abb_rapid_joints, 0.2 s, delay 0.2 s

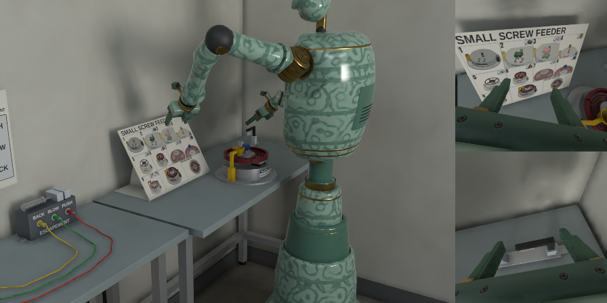R joints 76 59 -119 88 4 -30 -65, 552 -400 141, 76 1 -65, 1 -100 0, 95. L joints -38 120 4 118 1 -9 -74, 477 340 300, 65 -33 -68, -45 -89 -1, 70. Torso joints 460. Base. Camera -765 1918 784, 51 -81 -29, -84 -54 0
T_ROB_R: MoveAbsJ [75.8,59.2,-118.6,88.0,3.6,-29.8,-65.1], vmax, fine, tool0;
T_ROB_R: g_MoveTo 94.7;
T_ROB_L: MoveAbsJ [-37.5,119.8,4.3,117.6,0.9,-9.3,-74.2], vmax, fine, tool0;
T_ROB_L: g_MoveTo 70.2;
Set_torso [460.0];
Set_base [0.0,0.0,0.0];

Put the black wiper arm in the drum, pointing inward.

T_ROB_R: MoveAbsJ [68.6,54.3,-114.0,78.6,-3.2,-26.6,-61.1], vmax, fine, tool0;
T_ROB_L: MoveAbsJ [-37.4,119.7,4.2,117.7,0.9,-9.4,-74.2], vmax, fine, tool0;
